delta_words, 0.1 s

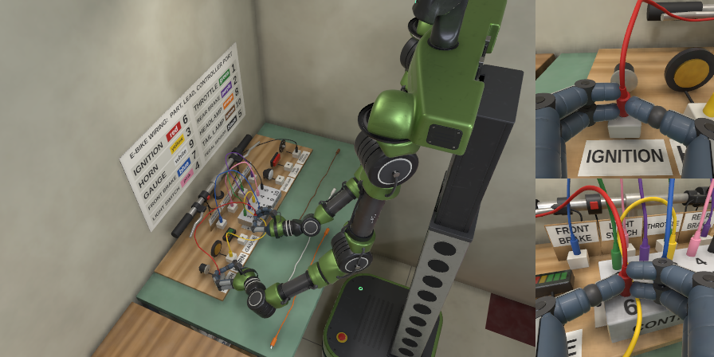R -146 1335 1097, -76 14 64, 63 -7 77, 2, tips 0 -9 127, 12 10 130, -12 11 132. L -274 1345 855, -88 21 43, 46 11 88, 3, tips 0 9 126, 12 -11 130, -12 -11 131. Base. Camera 1390, -5 72 70, 100 7 0

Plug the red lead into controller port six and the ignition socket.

R right 4 down 9 away 1 tipright 1 close 2t500513491i500487493m500486491 L right 2 down 10 tipright 2 close 3t500488493i500513493m500514491 B500500500
